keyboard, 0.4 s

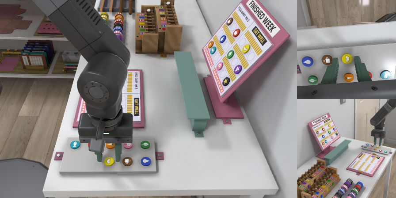R -70 524 390, 0 100 0, -100 0 -4, 32. Camera 564, 3 66 75, 100 -5 0

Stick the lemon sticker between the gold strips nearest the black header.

> a1 f14 w1
